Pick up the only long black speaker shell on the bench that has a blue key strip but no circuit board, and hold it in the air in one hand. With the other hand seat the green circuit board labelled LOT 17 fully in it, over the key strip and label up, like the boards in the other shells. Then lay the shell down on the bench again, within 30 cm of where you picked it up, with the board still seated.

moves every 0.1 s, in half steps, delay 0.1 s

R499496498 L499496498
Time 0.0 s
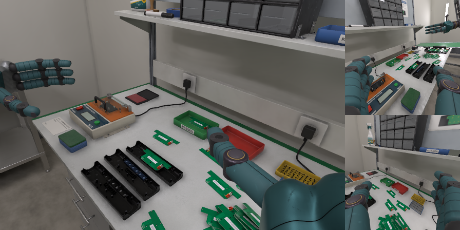C531 R551551326516507598598489485202t500381732i537616735m500616735r463616735e570438237 L402575422600507496495516401202t500620732i537383734m500383734r463383734e298487351

Li500497499r500497499
Li500483493r500483493
R496496498 Li500472487r500472487
Li500463478r500463478
Li500474482r500474482
Li500481485r500481485
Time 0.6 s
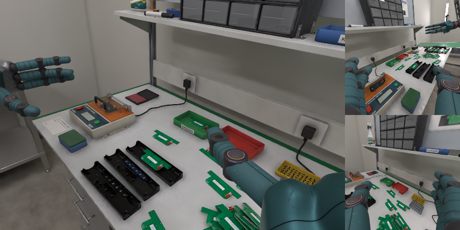C531 R551551326516507598598489485202t500381732i537616735m500616735r463616735e570438237 L402575422600507496495516401202t500620732i537349717m500383734r463349717e298487351

hold
hold
hold
Ri500504499r500504499
Ri500517493r500517493
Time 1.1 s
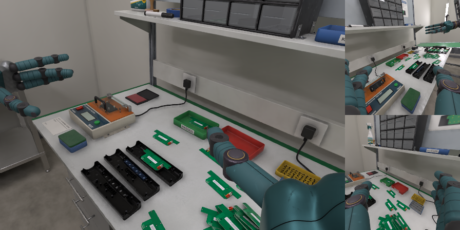C531 R551551326516507598598489485202t500381732i537617735m500616735r463617735e570438237 L402575422600507496495516401202t500619732i537336707m500383734r463336707e298487351

Ri500527487r500527487
Ri500531483r500531483
Ri500522486r500522486
Ri500520485r500520485
Ri500514489r500514489
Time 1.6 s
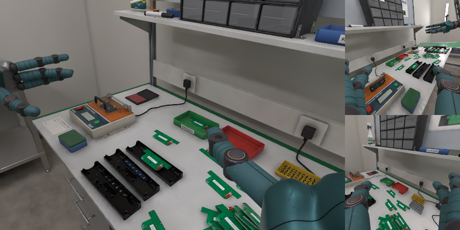C531 R551551326516507598598489485202t500381732i537653716m500616735r463653716e570438237 L402575422600507496495516401202t500619732i537336707m500383734r463336707e298487351

hold
Rt500501500 Lm500501500
R498500504497498495500t500506500m500494500 L501498495495498503500t500494500m500506500
R497508515492496486500t500511500m500489500 L508500493484496509500t500488500m500512500
R495512526486494480500t500511500m500489500 L514500492476494514500t500489500m500512500
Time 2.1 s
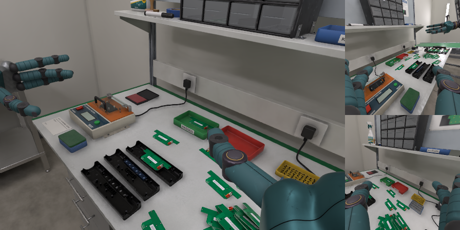C531 R551552327515508598598486486199t500384732i537663708m500612735r463663708e570438238 L402575422600509496495513401199t500615732i537336707m500388735r463336707e298486351

R496516533482492478500t500509499m500489499 L516500491471492517500t500491500m500511500
R492516535479490475500t500507499m500489499 L515502489469490518500t500493500m500511500
R494518534479490475500t500506500m500489500 L515502489469490518500t500494500m500511500
R493518536479490475500t500507500m500488500 L516502488469492518500t500494499m500511499
R493518536478492474500t500508500m500487500 L519500489467494519500t500493499m500511500
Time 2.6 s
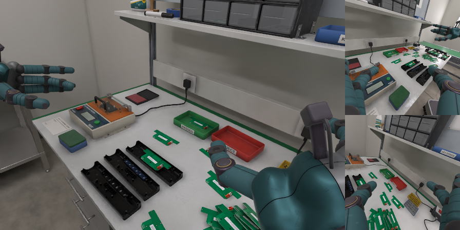C531 R550557336511520597593464497167t500398732i537663708m500593734r463663708e568432247 L407577420597522501504485401166t500602733i537336706m500407735r463336706e299473352

R493518536479492473500t500508500m500488500 L520500491467494519500t500492499m500512500
R493518536478492474500t500508500m500488500 L518500492467492519500t500491500m500513500
R492518537479490475500t500508499m500488500 L517502490470492520500t500491500m500512500
R492516537478490474500t500509499m500488500 L518502492470492520500t500491500m500512500
R493518536478492474500t500510500m500488500 L520502491469494518500t500491500m500512500
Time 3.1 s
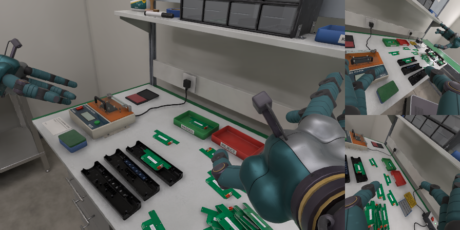C531 R548564346509534594582444513135t500410732i537663708m500574734r463663708e564425258 L412579418593538499517458411136t500590732i537336706m500426734r463336706e306458355

R492518537478492474500t500510500m500488500 L520502491467492519500t500490500m500512500
R492518537479492475500t500510500m500488500e478474545 L520502491467492519500t500490500m500512500
R493516536480490474500t500511500m500488500 L518502492470492520500t500489500m500512500
R493518536479488475500t500511500m500488500 L519502489470492520500t500489500m500512500
R495518538479486475500t500510500m500488493 L520502491470492520500t500490500m500512500
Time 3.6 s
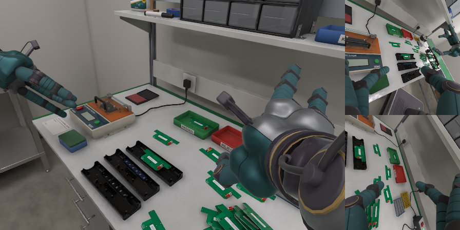C531 R547570356510547588565430530102t500425732i537663708m500555734r463663708e560420270 L416581416586551493532437429103t500576732i537336706m500444734r463336706e320447358

R493518539480484477500t500511500m500488486 L520504491472488519500t500490500m500512500
R495518538481482479500t500512500m500488479e467476561 L518504492474484520500t500488500m500512500
R492516535482482481500t500512500m500489483e462476566 L517502490478482518500t500488500m500505500
R493514532483484482500t500512500m500490491e456478575 L517500490482482517500t500488500m500504500
R494514529483486482500t500512494m500491497e449480583 L516502491484482516500t500488500
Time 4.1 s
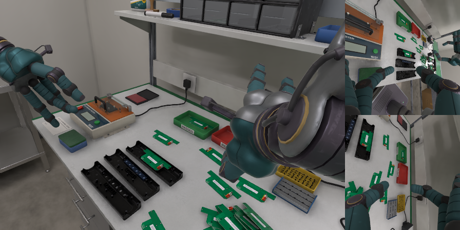C531 R546577366507559581544426551065t500441732i537663708m500534712r463663708e552415284 L421583414578562491551429452072t500560732i537336706m500460734r463336706e334439359

R495512531483486482500t500512488m500489500e438480592 L516500491484482516500t500488500
R496514533483486482500t500511484m500495500e433482595 L514502492482482517500t500488500
R495514531484486484500t500512481m500495500e432488589 L517502490481480518500t500497499i500501501m500505499r500501501
R496512528486488485500t500511487m500496500e435492580 L520502491480478521500t500491497i500507506m500517495r500507506
R496508521487492487500t500508493e446494562 L522502487480478521500t500495500i500499500m500499500r500499500
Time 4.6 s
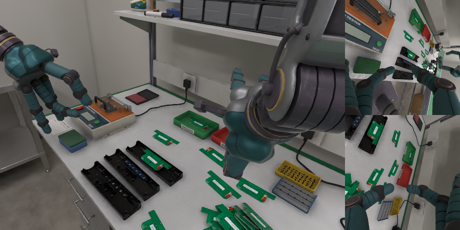C531 R545582373505568573525428565033t500462712i537663708m500523711r463663708e539411304 L426585413569572493569431475054t500546732i537336707m500464734r463336707e346430358

R496504514492496491500t500506499e460496547 L522502490481476523500t500492499i500502502m500506499r500502502
R497500506494498494500t500504501 L520502491481476523500t500499502i500497497m500491503r500497497
R497498499498500497500t500504501 L522504490478476522500t500500501i500498498r500498498
Rt500507500 L522504490478478522500
L522504490478478522500t500501500
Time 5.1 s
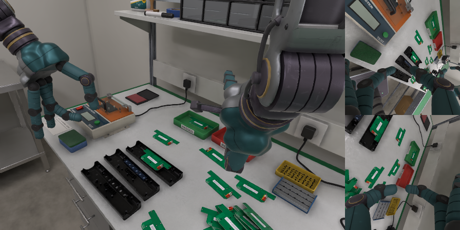C531 R544583376506572570518431570022t500470708i537663708m500521711r463663708e530409313 L431587411557582491582444505049t500540732i537337707m500464735r463337707e365423355

R497496499t500505500 L520504491481478523500
Rt500500499i500501499m500497499r500501499 L520506491481476523500
Rt500503498i500497502m500492496r500497502 L522508490480476521500
Rt500501500i500502498m500499499r500502498 L524512490483476522500
Rt500504499i500500499m500497498r500500499 L529522486483474522500
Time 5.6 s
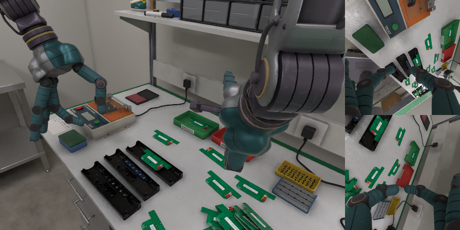C531 R544583376506571570518431570012t500476707i537658712m500516709r463658712e530409313 L436589409543589485587464534051t500541732i537336706m500462735r463336706e387423352

Rt500501501i500506494m500504502r500506494 L537532480485474523500
Ri500506494r500506494 L542544477488472523500
Ri500508493r500508493 L548550474493472523500
Rm500502501 L546550475494474522500
Ri500504496r500504496 L540544477495476519500
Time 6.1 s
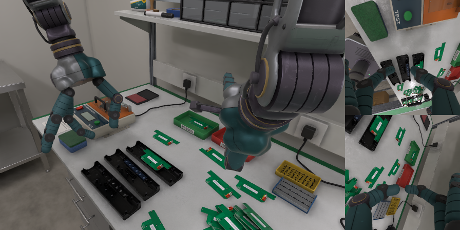C531 R544583376506571570518431570014t500477708i537659712m500519710r463659712e530409313 L446600404529594482580486558051t500541732i537336706m500462735r463336706e410432346

Ri500506495r500506495 L529532483496482514500
L519520489499488510500
Ri500506494r500506494 L510508494500494504500
Ri500505495r500505495
L496498498
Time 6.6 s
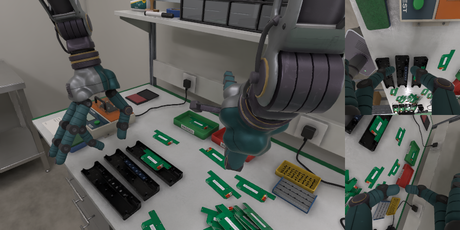C531 R544583376506571570518431570015t500477708i537660710m500520710r463660710e530409313 L452607401521596482573497568051t500541732i537336706m500462735r463336706e423440341

Ri500504496r500504496
Ri500504496r500504496
hold
Ri500504496r500504496
R495494496i500504496 L496494498
R494494497i500504496r500504496 L495492496
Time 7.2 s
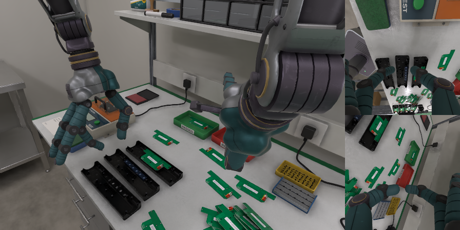C531 R544583376506571570518431570015t500477708i537658712m500520710r463658712e530409313 L452607401522596482573496568051t500541732i537336706m500462735r463336706e423440341

Ri500504496r500504496 Le508508498
Ri500504496r500504496
R499496498i500504496r500504496 L499498498
Ri500504496r500509492 L499500498
Ri500505496 L502514496
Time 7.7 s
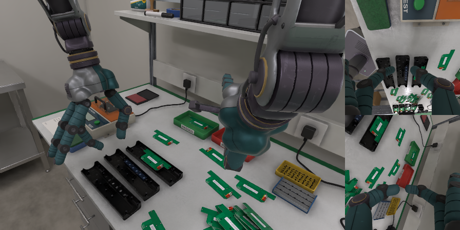C531 R544583376506571570518431570015t500477708i537654715m500520710r463655715e530409313 L452606401522596482573496568051t500541732i537336706m500462735r463336706e424439341

L506532494
Ri500507494 L509546492
Ri500506494r500505495 L509546495
Ri500506494 L507538496
L502526496
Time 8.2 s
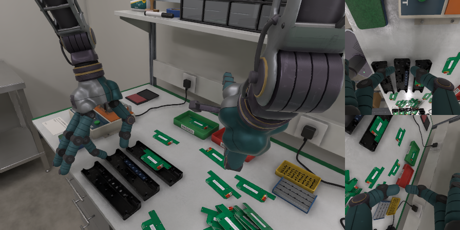C531 R544583376506571570518431570015t500477708i537658713m500520710r463661710e530409313 L454616400521596482573497568051t500541732i537336706m500462735r463336706e425447342

Ri500506494r500506495 L500516496
Ri500506494 L499508498
Rr500504497 L493504504
Ri500507494 L487504513
Ri500507494r500498501 L481502518
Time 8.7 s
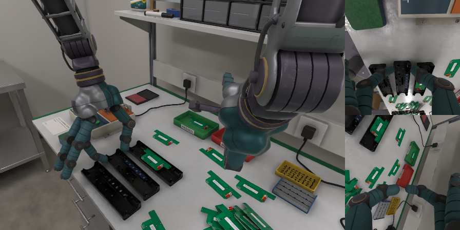C531 R544583376506571570518431570015t500477708i537657713m500520710r463665706e530409313 L454619400521596482573496568052t500542732i537336706m500461735r463336706e425450343

Rr500503497 L478502518t500499500m500501500
Ri500504496r500506494 L476502519
Rr500506494 L476500519
Rr500504496 L477500520t500498500m500503499
Ri500505496 L476500519
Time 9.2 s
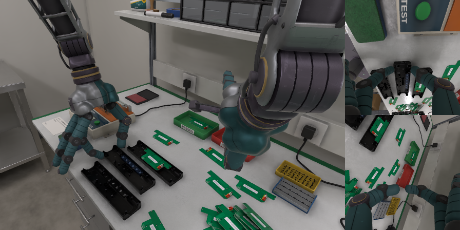C531 R544583376506571570518431570015t500477708i537661710m500520710r463660711e530409313 L449619406522596482573496568054t500542732i537336706m500460735r463336706e421452346

Rr500504496 L480500514
Ri500503497 L485500511t500497499i500501501m500504499r500501501
Rr500504496 L491500505t500495499i500506505m500508499r500506505
Rr500504496 Lt500496499i500507506m500506499r500507506
Rr500504496 L495500499t500499500i500501501m500502500r500501501
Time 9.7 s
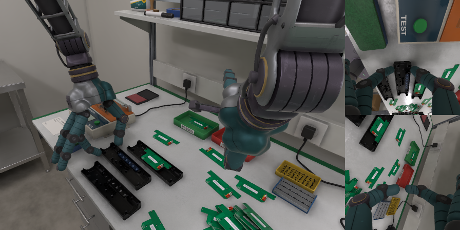C531 R544583376506571570518431570015t500477708i537665706m500520710r463657713e530409313 L447620409522596482573496568053t500542732i537339709m500461735r463339709e419454348

Rr500504496 Lt500501500i500495496m500499500r500495496
Rr500508493 Lt500502500m500498500
L495500499t500502500m500498500
Lt500503500m500497500
Rr500506495 Lt500506500m500495500
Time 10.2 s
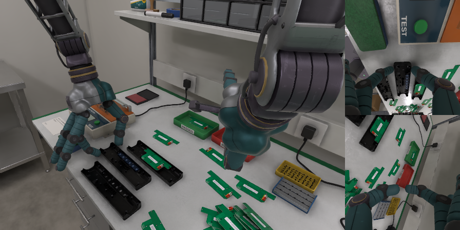C531 R544583376506571570518431570015t500477708i537665706m500520710r463660710e530409313 L446620409522596482573496568058t500544732i537336707m500458735r463336707e419454348

Lt500509500m500492500
Rr500502498 Lt500507500m500495500
Lt500503500
hold
L499500498
L499504498498500501500
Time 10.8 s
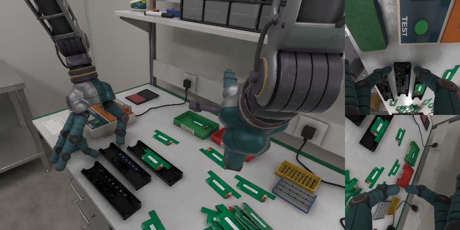C531 R544583376506571570518431570015t500477708i537665706m500520710r463664707e530409313 L446620409522596482573496568073t500552732i537336707m500451735r463336707e419454348

L498508497
L499506498m500499500
L499506498
hold
L498506497502500499500m500499501
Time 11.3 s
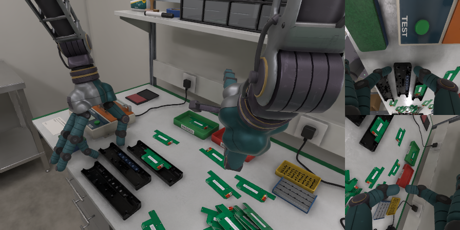C531 R544583376506571570518431570015t500477708i537665706m500520710r463664707e530409313 L446621409521596481573498568072t500552732i537336707m500451734r463336707e420456348

hold
Lt500498500m500500501
Lt500492500m500506501
Lt500488500m500511501
L499504498t500488500m500511501
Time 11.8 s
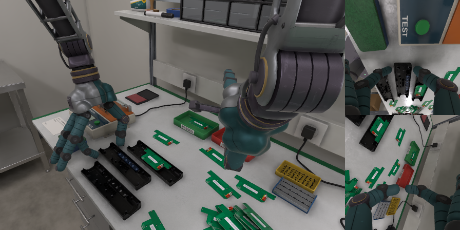C531 R544583376506571570518431570015t500477708i537665706m500520710r463664707e530409313 L446621409520596481573499568069t500550732i537336707m500452734r463336707e420456348

Lt500495500m500511500
Lt500499500m500502500
Lt500492497i500504503m500515496r500504503
Lt500482494i500508507m500530491r500508507
Lt500474491i500510508m500542486r500510508
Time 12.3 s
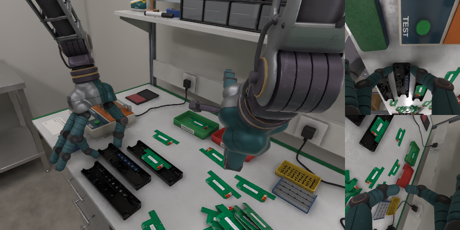C531 R544583376506571570518431570015t500477708i537665706m500520710r463664707e530409313 L446621409520596480573499568057t500541732i537337708m500456734r463337708e420457348

Li500510508r500510508
Li500510508m500540487r500510508
Li500510507r500510507
Li500511507r500511507
R498496501500498500500 Li500511507r500511507
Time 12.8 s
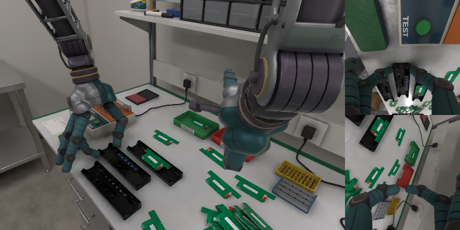C531 R544583376506571570518431570015t500477708i537665706m500520710r463664707e530409313 L446621409520596481573499568054t500539731i537352720m500457734r463352720e420456348

R498502513495492496500e484504521 L502494499i500511506r500511506
R496508528489484490500e469504534 L502482499i500510506r500510505
R491514545486476485500e455504550 L499468498
R493514551484472481500e450506553 L496458498i500506503r500507503
R492516553483470482500e439510562 L499448498i500503501r500507503
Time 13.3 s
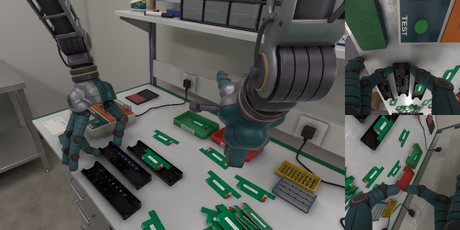C531 R543585381503575566507434575015t500477708i537665706m500520711r463664707e525409318 L446619409521596481573497568053t500539731i537368729m500457734r463369729e420453348

R494516552482470481500e426516571 L501444497
R492516553483470482500e419522575 L499438498i500503501
R492516553485470483500e420530573 L497436499
R492518553485470483500e439532559 L497442499i500504501
R492520553485468483500e463532543 L499456498
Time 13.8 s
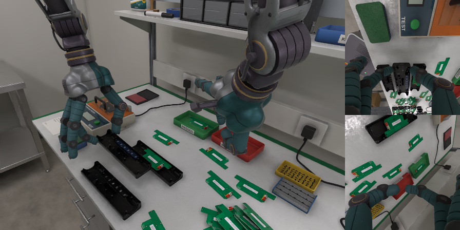C531 R542591395497584555475447581015t500477708i537665706m500520711r463664707e508412333 L446605409521596483573496568053t500539731i537373731m500457734r463375732e420442344

R495528554486468485500e476540538 L499474498
R494540552487470487500
R492550549488474488500e488562539
R491550545492478491500e497562534
R495540531496484493500 L498496497
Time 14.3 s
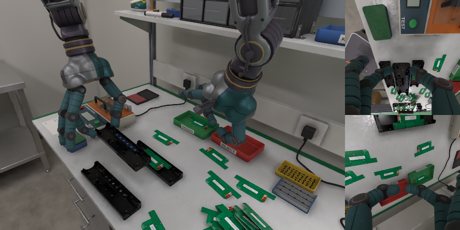C531 R540601408493591542447461576015t500477708i537665706m500520711r463664707e501423343 L446600409521596482573497568053t500539731i537376732m500457734r463375732e420438343

R497526518498492497500
R499510505501498497500
R497500499502500499500
hold
hold
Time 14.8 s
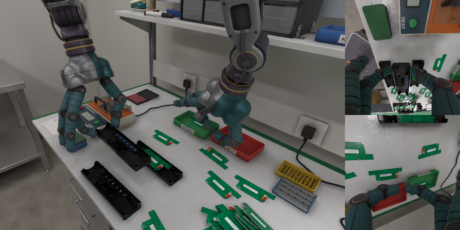C531 R540609413493592538440465572015t500477708i537665706m500520711r463664707e501430347 L446600409521596482573497568053t500539731i537376732m500457734r463375732e420438343

L497496499
hold
hold
R501496497
hold
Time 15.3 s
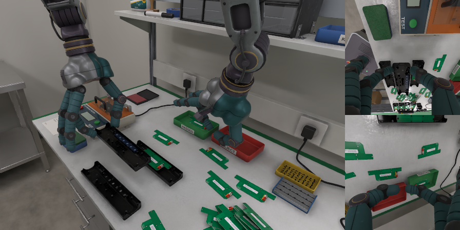C531 R540608413493592539440465572015t500477708i537665706m500520711r463664707e501430347 L446600409521596482573497568053t500539731i537376732m500457734r463375732e420438343

hold
hold
R495518499492500498500
R495542499484500496500
R490562503476500495500
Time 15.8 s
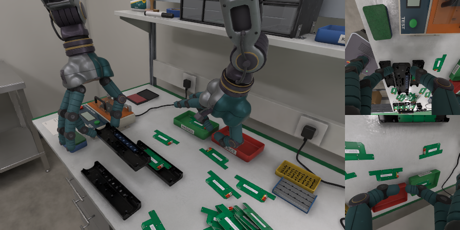C531 R540613413493594534440469574015t500477708i537665706m500520711r463664707e498434350 L446599409521596482573497568053t500539731i537376732m500457734r463375732e420438343

R493564504476500495500
R492554502481500495500e434586546
R495540499487500494500
R496526498
R499516498499500498500 L498496497
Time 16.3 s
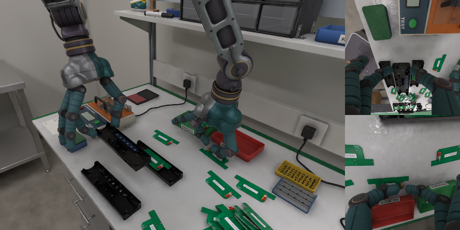C531 R539626413496598519439482577015t500477708i537665706m500520711r463664707e486450359 L446600409521596482573497568053t500539731i537376732m500457734r463375732e420438343

R501510497
R499504498
hold
R496502498t500498502
hold
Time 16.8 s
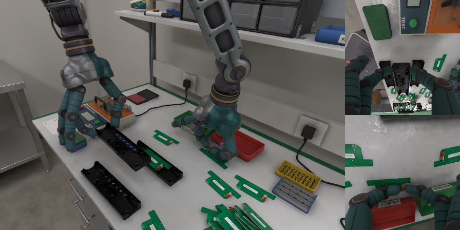C531 R539628413496598519439483577013t500479706i537665706m500520711r463664707e485453359 L446600409521596482573497568053t500539731i537376732m500457734r463375732e420438343

Rt500498503
Rt500500502m500497500
Rt500503502m500495500
Rm500495500
Rt500502502m500495500
Rt500502502m500500499
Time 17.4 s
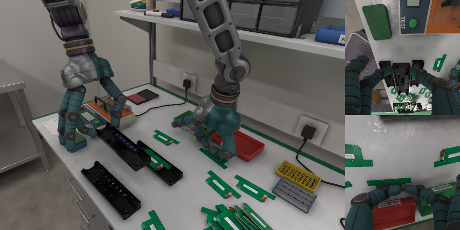C531 R539628413496598519439483577006t500482706i537665706m500516711r463664707e485453360 L446600409521596482573497568053t500539731i537376732m500457734r463375732e420438343

Rt500502502m500501500
R499500498t500503501
Rt500502501
Rt500503501
Rt500499500i500496503m500495498r500497503
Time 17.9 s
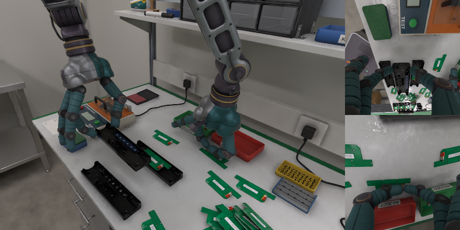C531 R539628413496598519439483577001t500487706i537665706m500517711r463664707e485453359 L446600409521596482573497568053t500539731i537376732m500457734r463375732e420438343

Ri500494506r500495504
R498492497t500499500i500493506m500495498
R498482497i500494505r500497503
R495470496t500501500r500495504
R491462493t500502499i500496503m500496498r500494505
